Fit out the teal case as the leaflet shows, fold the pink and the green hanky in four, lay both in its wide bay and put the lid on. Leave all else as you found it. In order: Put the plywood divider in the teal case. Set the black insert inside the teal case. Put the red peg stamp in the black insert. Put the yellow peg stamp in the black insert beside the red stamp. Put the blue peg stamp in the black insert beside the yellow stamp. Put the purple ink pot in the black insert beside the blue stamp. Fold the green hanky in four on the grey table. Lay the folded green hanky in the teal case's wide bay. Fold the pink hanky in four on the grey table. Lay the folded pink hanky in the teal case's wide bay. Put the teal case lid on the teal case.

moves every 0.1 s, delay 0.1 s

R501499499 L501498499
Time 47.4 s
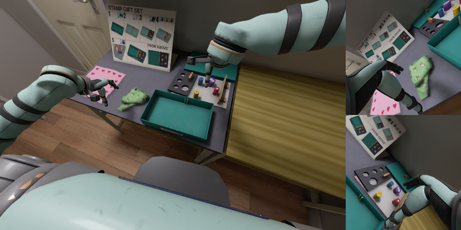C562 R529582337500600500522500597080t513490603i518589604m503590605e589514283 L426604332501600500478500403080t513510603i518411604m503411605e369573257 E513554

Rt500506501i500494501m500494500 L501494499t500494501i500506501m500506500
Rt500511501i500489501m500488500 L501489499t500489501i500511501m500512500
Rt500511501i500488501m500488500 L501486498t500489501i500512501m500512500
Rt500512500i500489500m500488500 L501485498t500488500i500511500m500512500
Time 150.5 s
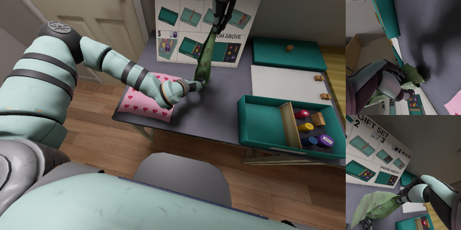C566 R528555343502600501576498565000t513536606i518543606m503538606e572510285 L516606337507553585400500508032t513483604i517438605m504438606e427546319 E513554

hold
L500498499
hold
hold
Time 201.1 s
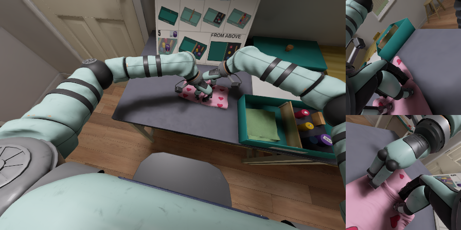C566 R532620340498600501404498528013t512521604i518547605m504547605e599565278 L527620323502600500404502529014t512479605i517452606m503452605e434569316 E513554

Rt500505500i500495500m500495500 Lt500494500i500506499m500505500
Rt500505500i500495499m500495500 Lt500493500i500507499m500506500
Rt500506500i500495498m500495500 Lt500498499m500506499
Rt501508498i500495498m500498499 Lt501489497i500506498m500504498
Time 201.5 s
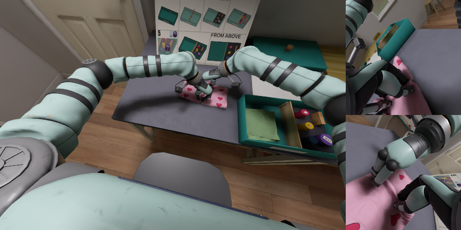C566 R532620340498600501404498528004t513524605i518542605m504541605e598565278 L527620323502600500404502529007t512476605i518457606m503456606e434569316 E513554

Rt502523492i498486494m501493496 Lt503473491i498515493m501509495
Rt504535484i497479488m501488493 Lt505462482i497522487m502512492
Rt505537480i496477485m501487492 Lt505463480i497522486m502513492
L498503499t505464480
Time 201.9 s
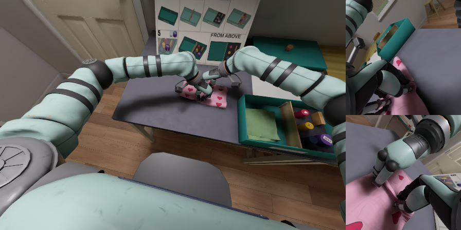C566 R532620340498600501404498528000t513526604i518539604m505539605e598565278 L527620323502600500404502529000t513472604i518460605m503458605e434569316 E513554

R500498500 L498498499
R500491500t505536481 L499492499
R500486500 L499486499i497524485m502513493
R500485498t505536481i496476485m502487492e501490501 L499484498
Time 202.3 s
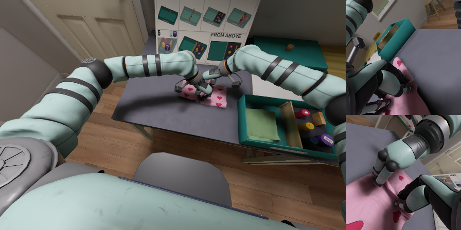C566 R532619339498600500404498528000t513527604i518539605m503539605e599564277 L527619322502600499404502529000t513471604i518459605m503459605e434568316 E513554

R500490498 L499490498
R500495499 L499496498t505464480
Rt505537481m502486492 Lm501513492
hold
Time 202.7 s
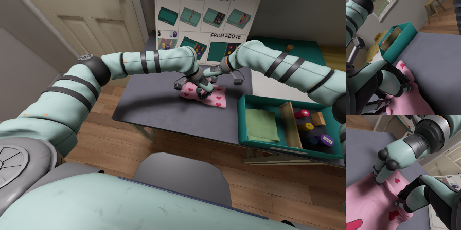C566 R532615340498600501404498528000t513527604i518539605m503539605e600561278 L527616322502600500404502528000t513471604i518460605m504459606e433566317 E513554

Rt505537480
Rm502486491
R500498499
R500493498 L500494498
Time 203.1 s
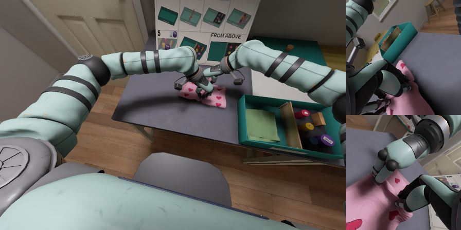C566 R532615339498600501404498528000t513528604i518540605m503540606e599561277 L527616322502600499404502528000t513471604i518459605m504459606e433566316 E513554

R500487498 L500487497
R501476497 L500476496
R501466495500499500500 L500466495500499500500
R501461492 L501461492
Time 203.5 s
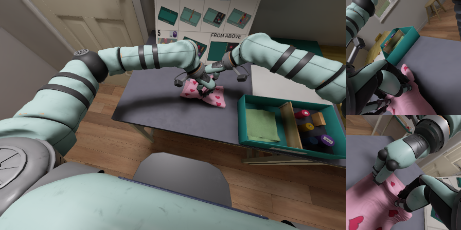C566 R533608338498600501404498528000t513528604i518540605m503540606e601558277 L527608321502600500404502528000t513471604i518459605m504459606e433563317 E513554

R501461489500499500500 L502461488500499500500
R503470481500498500500 L504471480500498500500
R506482472500497500500 L507484472500497500500
R508496464500496500500 L509498464500497500500
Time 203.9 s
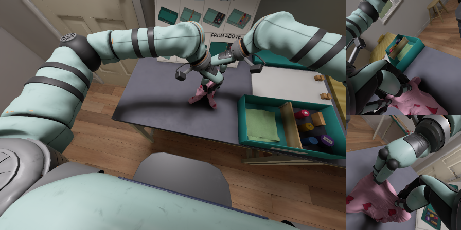C566 R534594332498600501404498526000t513528604i518540605m503540606e606549274 L529594315502600500403502526000t513471604i518459605m504459606e433553319 E513554

R509508459499496500500e520500479 L511508459500496500500
R511513459499496500500e520501477 L514513459499496500500
R515513462499496500500 L517513461499497499500
R523510469499497500500 L524509469500498499500
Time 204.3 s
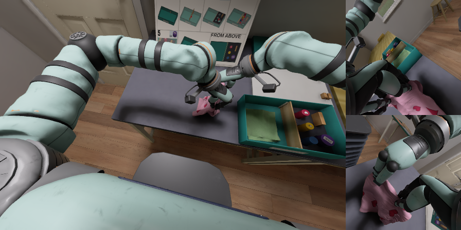C566 R538598315498600501402497521000t513528604i518540605m503540606e615548265 L535598298502600499402502520000t513471604i518459605m504459606e439553320 E513554

R531506477 L531506477500498499500
R537504484 L537503484
R540502489500499500500 L540501489500500499500
R541501491 L540501492500500498500
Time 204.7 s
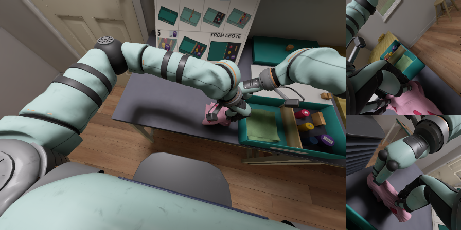C566 R552601307497600501402497519000t513528604i518540605m503540606e623548251 L549601289503600499402503518000t513471604i518459605m504459606e454556318 E513554

R541501492 L539500493
R538502492 L538501493500500498500
R536503493 L536502493500500498500
R535504493 L533504493500500497500
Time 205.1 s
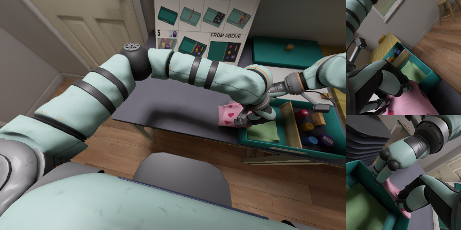C566 R570602303497600501402497518000t513528604i518540605m503540606e627545239 L567602285504600499402504519000t513471604i518460605m504459606e470557313 E513554

R533506493 L531506494500500497500
R530508494 L529508494500499497500
R527510495e501498493 L527510494e524505482
R525511495 L524511495500500497500e522500483
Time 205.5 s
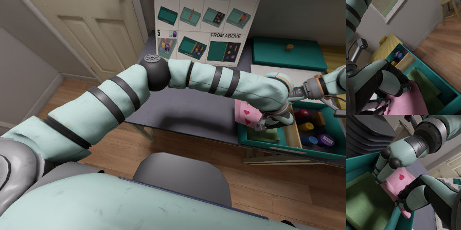C566 R584606301497600501402497518000t513528604i518540605m503540606e629544232 L581606283507600498402507518000t513471604i518460605m504459606e482560306 E513554

R522512495 L522512496e519499484
R518513496 L518513496500500497500e517499485
R515513497 L514512497499500497500e513500488
R510509498 L509508499e510500490
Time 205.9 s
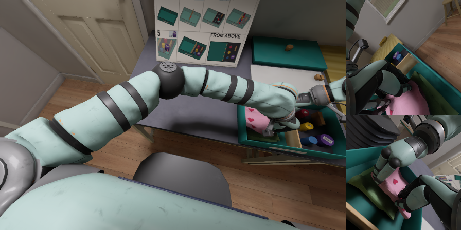C566 R594612299497600501402497518000t513528604i518540605m503540606e629545230 L590612281510599498402510518000t513471604i518460605m504459606e490560299 E513554

R505505499 L505505499500500498500e506500493
R501501499
hold
hold
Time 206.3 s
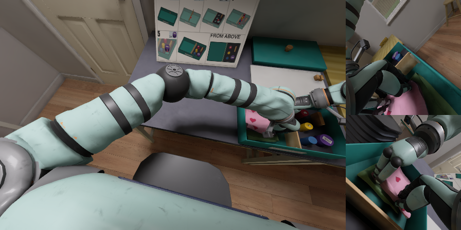C566 R596615299497600501402497518000t513528604i518540605m503540606e629546229 L592615281512599498403512519000t513471604i518460605m504459606e493559296 E513554

hold
Rt504535483i496478487m502488492 Lt504467483i497522487m501511493
Rt502522492i499491495m501498496 Lt502480492i499509495m500502497
Rt500504498i500508500m500511499 Lt500498499i500491501m500490500
Rt499495500i499515501m501513500 Lt500506500i500485501m500485500
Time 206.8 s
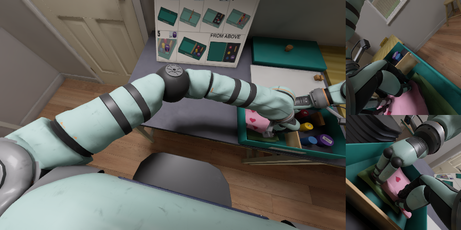C566 R596615299497600501402497518000t513529604i521540605m503542606e629546229 L592615281512599497403512519000t513470604i518459605m503457605e493559296 E513554

Rt499492500i496517500m500514499 Lt500509501i499484500m500487500
Rm500509500 Li499490500
Rt500496501i499504500m500503500 Lt500504501i500497500m500498500
hold
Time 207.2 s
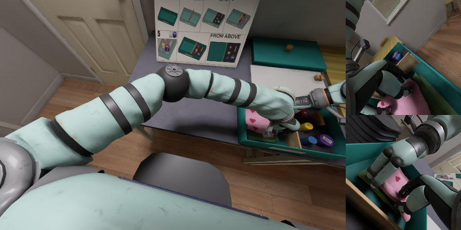C566 R596615299497600501402497518021t512523604i518557605m503557605e629546230 L592615281512599497403512519021t513477605i518443605m503444605e493559296 E513554

R498497499 L498496499t500499500
R497492500t500501500i500499500 L496492499
R494484500 L493484500e497483508
R490476501 L489475501e494475512
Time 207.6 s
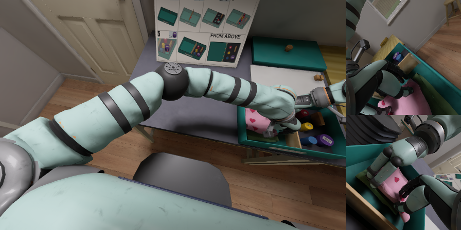C566 R595613299498600501402497518021t512523605i518556605m504556605e629545229 L592613281512599497403512518020t513477605i518444606m503444605e493558297 E513554

R489470502500501500500 L486469502500499500500e490480513
R492466502500503500500 L485465503
R499468504500506500500 L480466507500497500500
R508474508500512500500 L472473513501494501500
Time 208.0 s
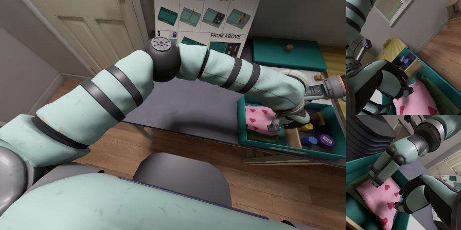C566 R592600300498600501402498522020t512523605i518556605m504556605e630540228 L586599283512599498402513517020t513477605i518444606m503444605e488548303 E513554

R515482511499518500500 L463481519500492501500
R521489513500523500500 L456488523500490501500
R523495515500525500500 L452493525500489502500
R524497514500525499500 L450494526500488502500
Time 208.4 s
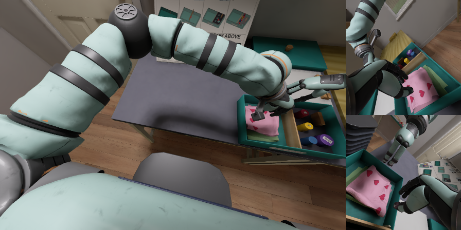C566 R600593306498600501413498549020t512523605i518556605m504556605e629536225 L570592292512599500401512504020t513477605i518444606m503444605e474538312 E513554

R524498514500525499500 L450495526500488502500
R523498514500525499500 L451495526500488502500
R524497515500525499500 L451495526500488502500
R524497515500525499500 L450496526499488502500
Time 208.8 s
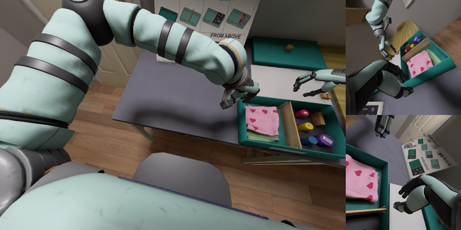C566 R611593312499600500438499578020t512523605i518556605m504556605e630535224 L549590303510599502402510486020t513477605i518444606m503444605e454534319 E513554

R523498515500526499500 L450496526499489502500
R523498515501526499500 L451495526500489502500e456488496
R524498514501525499500 L450495526500488502500e455490493
R524498514500525499500 L451495526499488502500e456492490
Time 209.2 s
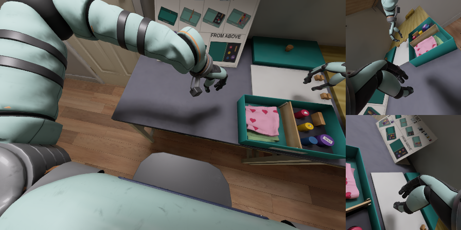C566 R622593319499600501472499596020t512523605i518556605m504556605e630534225 L527588315508600503405508469020t513477605i518444606m503444605e433530319 E513554

R523498515500525499500 L451496526499488502500e458494488
R523497515500525499500e499502515 L450496526499488502500
R524498515500526499500 L450495526499488502500
R524497515500526499500 L450494525500488502500
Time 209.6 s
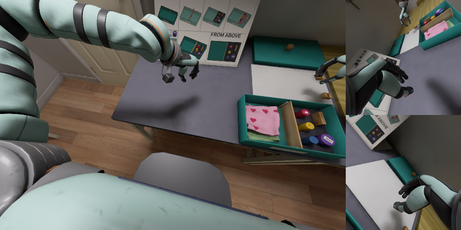C566 R633592326499600500510500599020t512523605i518556605m504556605e629535229 L506586327506600502413506452020t513477605i518444606m503444605e413527313 E513554

R523498514500525499500 L449495521499488502500
R522498514500523499500 L448494518499488502500
R518498512500520499500 L447495515499488502500
R512498508500515499500 L446495510499488502500
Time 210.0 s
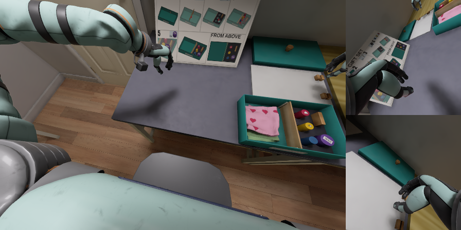C566 R644592333499600500545500589020t512523605i518556605m504556605e628537237 L484584336503600502423503437020t513477605i518444606m503444605e396524303 E513554

R507498504500509499500 L446494504499488501500
L446494500500488501500
L446495497499489502500
L448495496499489501500
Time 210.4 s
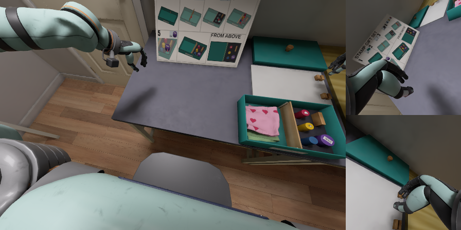C566 R647592334500600500555500584020t512523605i518556605m504556605e627537241 L460583338501600501436502424020t513477605i518444606m503444605e382523287 E513554

L457495496499491501500
L470496497499494501500
L482497498499496501500
L492498499
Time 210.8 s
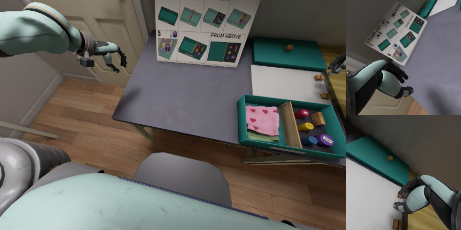C566 R647592335500600500555500584020t512523605i518556605m504556605e627538241 L443581337500600500445500416020t513477605i518444606m503444605e374522272 E513554

hold
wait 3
L500499499
R499498500 L500500500
hold
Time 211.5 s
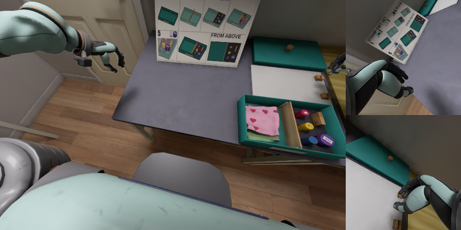C566 R647592334500600500555500584020t512523605i518556605m504556605e627538241 L442581337500600500446500416020t513477605i518444606m503444605e373522271 E513554

hold
R499499499
hold
B500497503
B500488511
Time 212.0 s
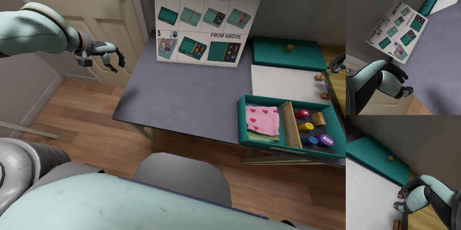C566 R647592335500600500555500584020t512523605i518556605m504556605e627538241 L442581337500600500446500416020t513477605i518444606m503444605e373522271 E513554

B501475523
B502462536
B504452546
B504445552
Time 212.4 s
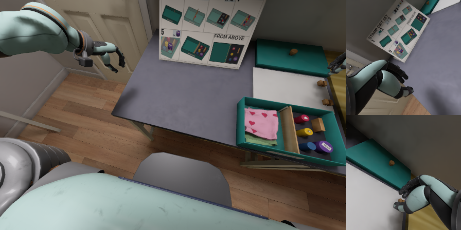C566 R648592335501600500555500584020t512523605i518556605m504556605e629538241 L443582337500600499446500416020t513477605i518444606m503444605e376522271 E513554

B504441556
B505440557
B505443554
B503451547
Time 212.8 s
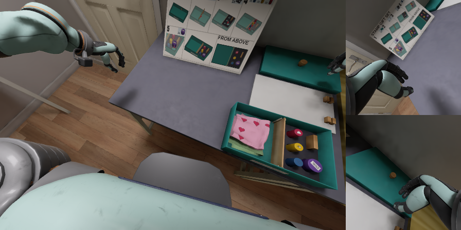C566 R647592335500600500555500584020t512523605i518556605m504556605e627538242 L442581337500600500446500416020t513477605i518444606m503444605e373522272 E513554

B502460538
B502472526
B501486513
hold
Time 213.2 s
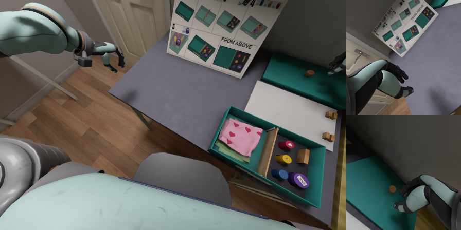C566 R646593335500600500555500584020t512523605i518556605m504556605e625538242 L441581337499600500446499416020t513477605i518444606m503444605e372522271 E513554

hold
hold
hold
hold
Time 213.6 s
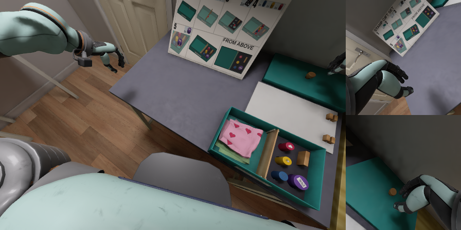C566 R647592335500600500555500584020t512523605i518556605m504556605e628538241 L442582337500600500446500416020t513477605i518444606m503444605e374522271 E513554

hold
hold
hold
E497499
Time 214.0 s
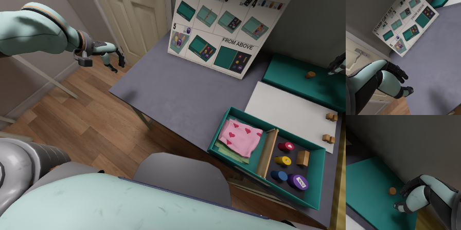C566 R647593335500600500555500584020t512523605i518556605m504556605e627538241 L442581337500600500446499416020t513477605i518444606m503444605e373522271 E513554

E480493
E451484
E416472
E388463
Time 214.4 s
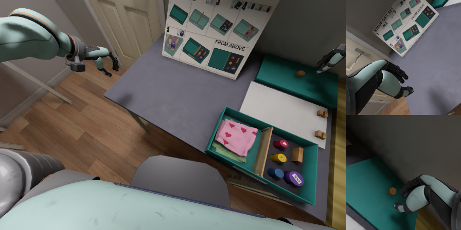C565 R638593345500600500548500588020t512523605i518556605m504556605e626538251 L434582332500600500452500412020t513477605i518444606m503444605e371522261 E509553

E373458
E373458
E389463
E419473
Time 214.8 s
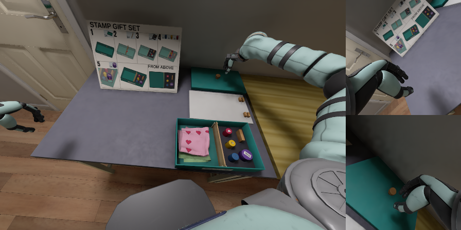C554 R567596396500600500500500600020t512523605i518556605m504556605e601541307 L394585286500600500501500400020t513477605i518444606m503444605e373525194 E479543

hold
hold
hold
hold
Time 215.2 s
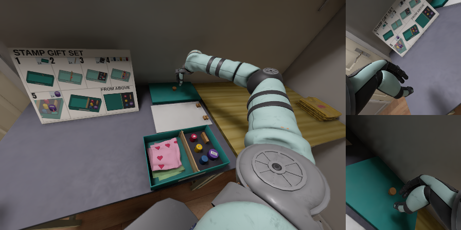C547 R519598408500600500473500596020t512523605i518556605m504556605e577543331 L383587255500600500528500404020t513477605i518444606m503444605e387528160 E463538

hold
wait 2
R499503504t500496500i500504500m500504500
R497509510t500490500i500510500m500510500
R494517517
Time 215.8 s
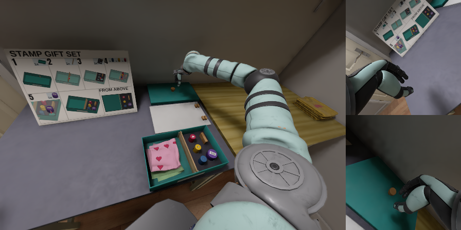C547 R518599409500600500472500596021t512522605i518556605m504556605e575544332 L383587254500600500528500404020t513477605i518444606m503444605e388528159 E463538

R491523523
R491525523
R493524519
R496521512
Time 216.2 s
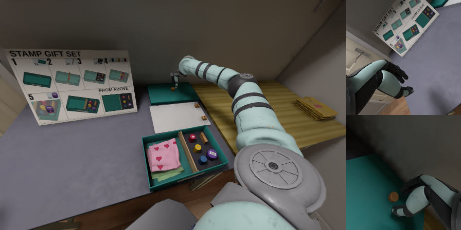C547 R515609418500600499472500596039t512514605i518565605m504565605e564552336 L383587254500600500528499404020t513477605i518444606m503444605e388528159 E463538

R498517505
R500511501
R500506500
R500502499
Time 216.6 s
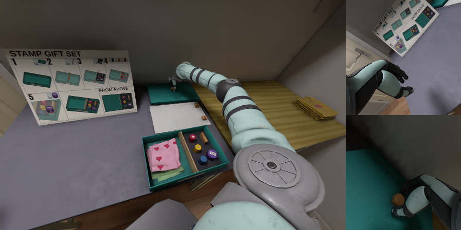C547 R513617421500600500472500596040t512513605i518566605m504566605e558558337 L383587254500600500528500404020t513477605i518444606m503444605e388528159 E463538

hold
hold
hold
Rt502513500i500489500m500488500
Rt502517500i501491501m500490501
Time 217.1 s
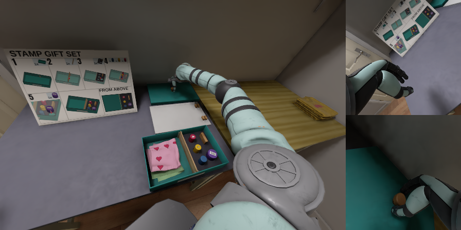C547 R513618422500600500473500596040t512513605i518566605m504566605e558559337 L383587254500600500528500404020t513477605i518444606m503444605e388528159 E463538

Ri501491501m500490501
Rt501515498i500491500m500489499
Rt502522495i500491500m500488499
Rt502527492m500487498
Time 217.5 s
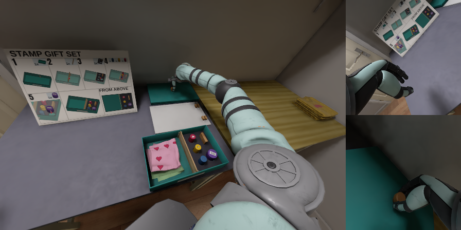C547 R513618422500600500473500596022t514523606i519558607m503557607e558559337 L383587254500600500528500404020t513477605i518444606m503444605e388528159 E463538

Rt502529491i499489499m500485496
Rt501529490
Rt500529490
Rt499529490
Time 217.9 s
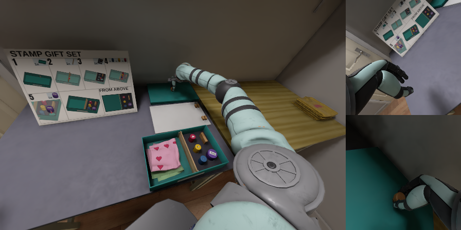C547 R513618422500600501472499596020t514525606i519558608m502557609e558559337 L383587255500600500528500404020t513477605i518444606m503444605e388528160 E463538

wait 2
R502497499
R502492498
R502483496
R504475492
